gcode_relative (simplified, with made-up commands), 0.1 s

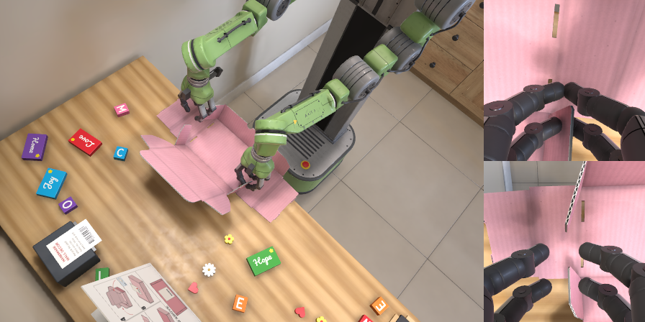R 647 -137 105, 0 0 -100, -2 100 0, 25, tips 19 -20 146, 18 21 147, -18 21 147, -18 -20 146. L 671 129 53, 10 1 -99, -13 99 0, 0, tips 19 6 146, 18 -7 146, -18 -9 146, -18 8 146. Base. Camera 1129 355 1140, -40 -24 -89, -70 70 13

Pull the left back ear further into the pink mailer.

T1 G91 G1 X0.0 Y0.0 Z0.0 A0.0 B0.0 C0.0 S25.3
T2 G91 G1 X0.0 Y0.0 Z0.0 A0.0 B0.0 C0.0 S0.3
